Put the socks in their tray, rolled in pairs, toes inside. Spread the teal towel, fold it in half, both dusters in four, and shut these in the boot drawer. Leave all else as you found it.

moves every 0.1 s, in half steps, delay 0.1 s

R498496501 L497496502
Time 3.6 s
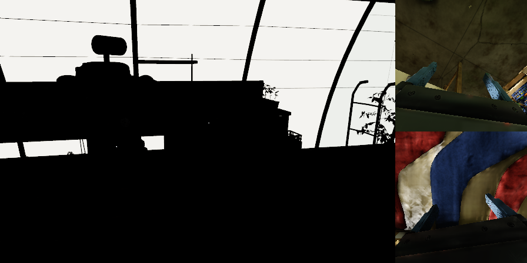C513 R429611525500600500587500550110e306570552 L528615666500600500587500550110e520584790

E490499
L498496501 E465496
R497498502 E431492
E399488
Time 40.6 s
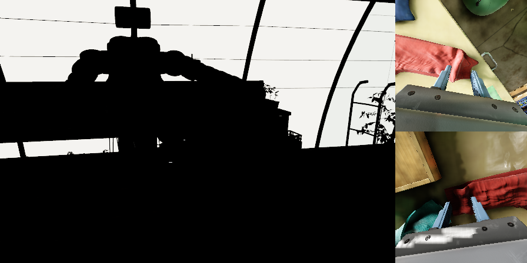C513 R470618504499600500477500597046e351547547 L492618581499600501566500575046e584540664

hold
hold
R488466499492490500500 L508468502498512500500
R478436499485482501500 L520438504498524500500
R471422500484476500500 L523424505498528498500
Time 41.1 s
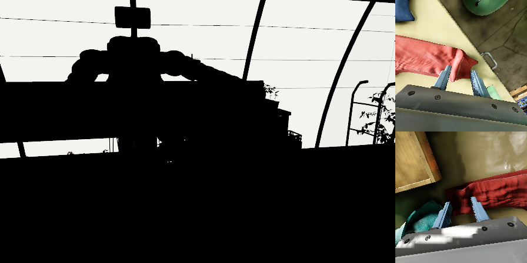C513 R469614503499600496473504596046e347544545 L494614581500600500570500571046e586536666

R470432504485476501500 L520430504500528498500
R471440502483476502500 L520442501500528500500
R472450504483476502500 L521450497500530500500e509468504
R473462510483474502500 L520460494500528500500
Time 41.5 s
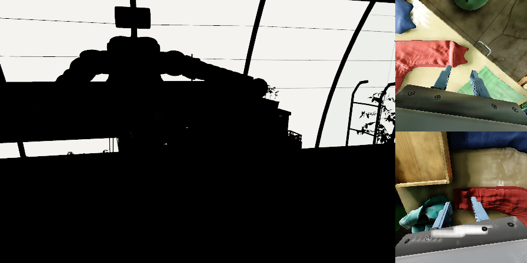C513 R463601504500599484457515589046e339537542 L498601582500600499583500555046e588529669

R471468512481474502500e469472493 L518466492500528500500
R469472518481472502500 L519472488500528498500
R468470524481472502500 L520470482500528498500
R467472529481472502500 L521472478500526500500
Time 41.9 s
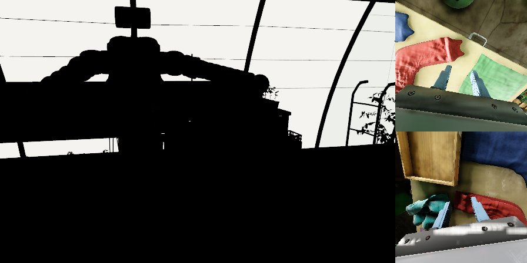C513 R457594507503595470440525575046e329531541 L503594579500600499593500536046e590525670

R466474533481472502500 L523472472500526500500
R465474537481472502500 L524474468500528500500
R464476541481472502500 L522476464500528500500
R466478543481472502500 L523478462500528498500
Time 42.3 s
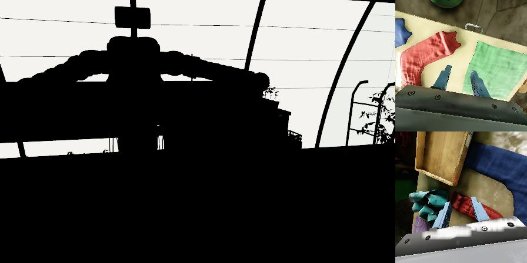C513 R451590513508591460427533560046e320527542 L508590574500600500598500519046e590523669

R465480545481472502500 L523476460500528498500
R467480548481472502500 L522478458500528500500
R469480548481472502500 L520482457500528500500
R471484549481472502500e464484506 L518484457498526500500e489496465
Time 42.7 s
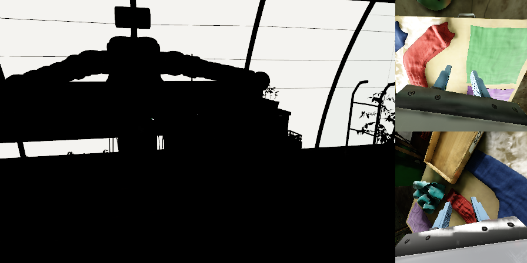C513 R444586522517585450416539538046e310524543 L513586565500600500600500499046e589522665

R472486549479472501500 L520484455498528500500
R477486548481472502500 L518488459500528500500
R479488547481472502500 L513490460500528498500
R484490542481472502500 L511492461500526498500
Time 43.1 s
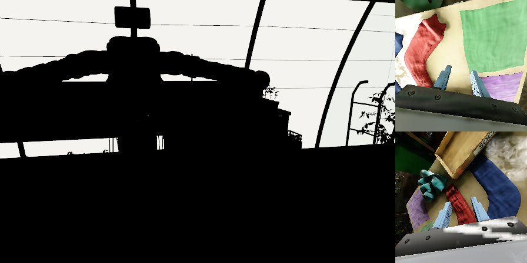C513 R439583532527577442410541514046e301521545 L518583555500600500598500478046e588520660

R488494542481472502500 L509494461500526500500
R498496545481472502500 L501496461498528500500
R506500546479472501500 L491500459498528500500
R518504545479472501500 L479504456500528500500
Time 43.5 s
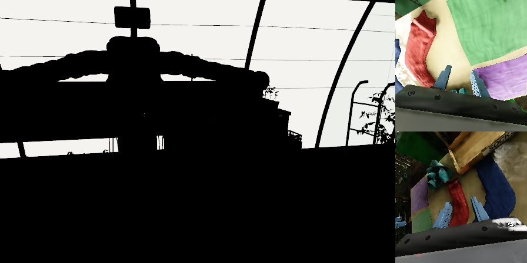C513 R437582541538569439409540489046e296520547 L519583547500600500591500459046e586521654

R529508552481472502500 L466508449500528500500
R539510554481472502500 L457512445498528498500e465512427
R548514558481472502500 L447514445498528498500
R556518560481470502500e558516487 L435516442500528500500
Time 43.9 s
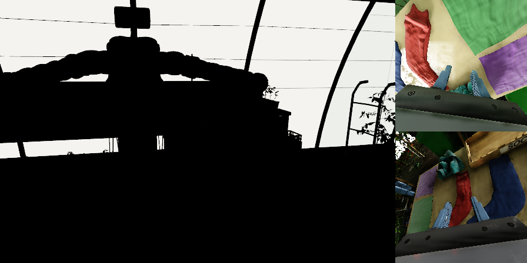C513 R444584553551560438414535462046e302524545 L512586534501600500579499439046e579523639

R561520559481472502500e565518486 L433520442500528500500
R565522558479472501500e569522487 L431520443498528500500
R567524558481472502500e570524489 L430522447498528500500
R568522554481472502500e570518491 L429524449500528500500
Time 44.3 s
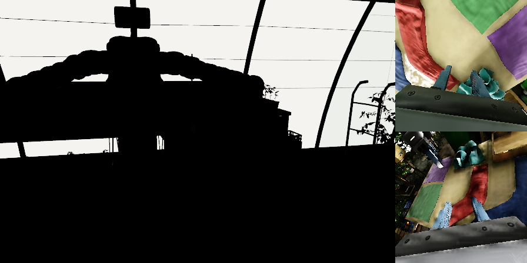C513 R456589563562553442422527443046e313528543 L500590523500600500567500425046e572526628

R566526552479470501500e569518495 L429526451500528500500
R562526545481472502500e561514495 L437526459498528500500
R559528540481472502500e559506495 L442526464498528500500
R556526533481470502500 L451526472498528500500
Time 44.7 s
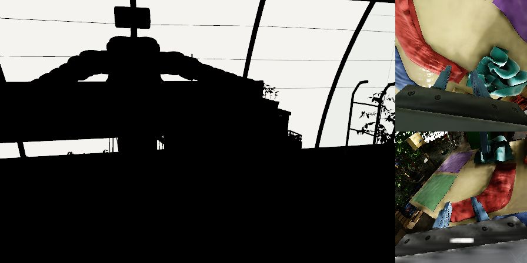C513 R472595575573546450438515423046e331532541 L485597512500600500547500412046e559531612

R548526525481472502500 L457526480500526500500
R541528518485480501500 L466526486500520500500
R534528512490486500500 L472526489502512500500
R531530507494488501500 L477530493502508500500
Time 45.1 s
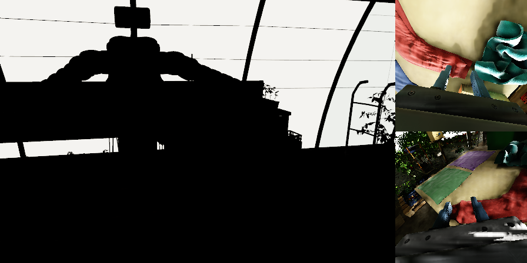C513 R483602579581541458452504412046e340533541 L477603507500600500532500405046e553533607

R530532505494490501500 L479534495502508500500
R530532503494490501500 L480536496502508500500
R529534500494490501500 L482536496502508500500
R526536496494490501500 L486536497502508500500
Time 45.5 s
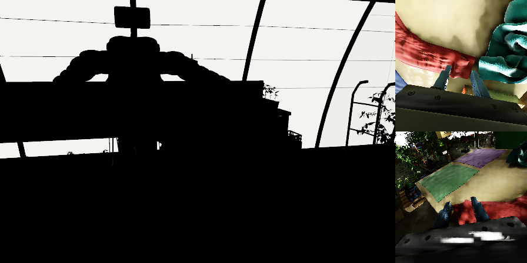C513 R490609580584539462459500409046e346537543 L473611506500600502526502404046e548538604

R524536493494490501500e520512504 L488536499502508500500
R513522495e512508503 L492522500
R502506498498498500500e504502501 L498506502
hold
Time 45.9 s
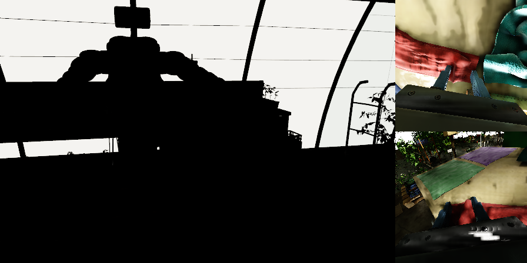C513 R494616578586538466464497407046e348539543 L471618505499600504522504402046e546540603

hold
R497500503 L498500502
R498504502 L498506500
R498506502 L498508500
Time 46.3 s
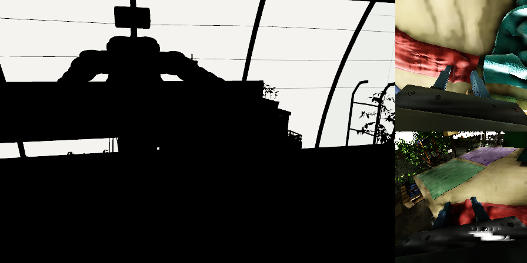C513 R494616579586538466464496407046e348539543 L471618505499600503522503403046e546540603

R498506502 L498508502
R498506502 L498506502
R498506502 L500506502e488506491
R497506503500498500500 L500506502e488506491
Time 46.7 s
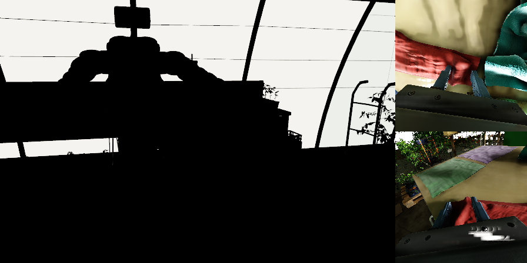C513 R494618578586538465464496407046e348541544 L471621505499600503522503403046e546541603

R497506503 L498506502e486506491
L498504502
hold
hold
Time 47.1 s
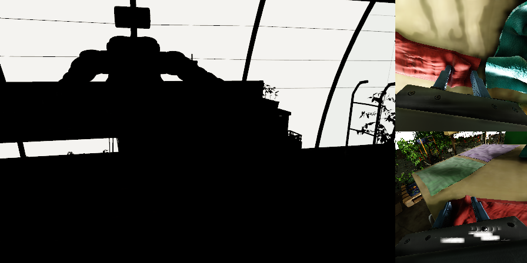C513 R494620579586538466465496406046e348541544 L471622505499600503522503403046e545541603

hold
hold
hold
R500498502
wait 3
R500500502
R500502502
hold
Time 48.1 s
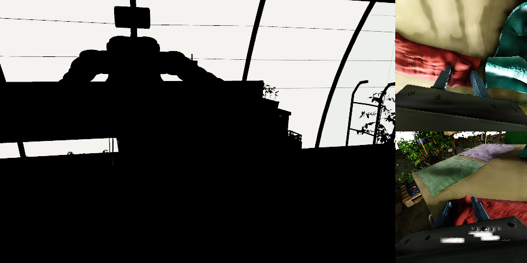C513 R494620579586538466465496406046e348541544 L471622505499600503522503402046e545541603

hold
R496500499500500500494 L497500503500500500495
R497500497500500500490 L497500505502500500490
R497500495500500502500 L496500507
R495500495500500502490 L496500509502500500494
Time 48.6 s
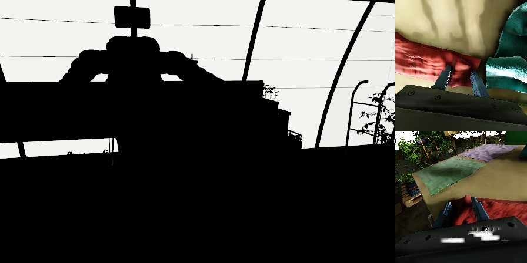C513 R494620578586538466465496406040e348542544 L471622505499600504522504403037e545541603

R495500495 L498500510
R495500495498500500495 L498500508502500498495
R495500493498500502500 L496500507
R495500495498500502495 L496500509502500500495
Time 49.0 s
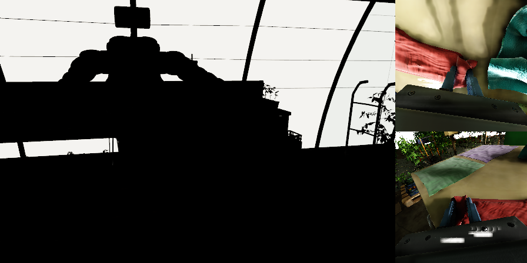C513 R493620577586538466465495406025e347541544 L471622507499600505522505403026e546541604

R495500495 L498500510
R495500495498498502495 L498500510504500501495
R495500493 L496500509
R495500493497500503492 L496500509504500501492
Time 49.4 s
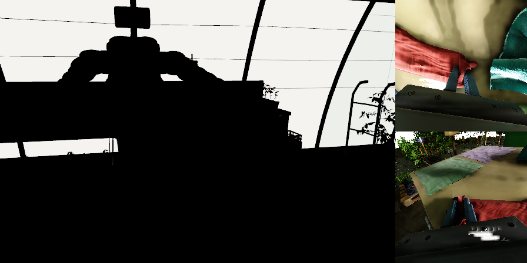C513 R493620576586537466466493406015e347540544 L471622508499600507522507403016e546542604

R494500492495500503492 L496500509506500501492
R494502492495498503500 L496500509506500501500
L496500509504500501500
hold
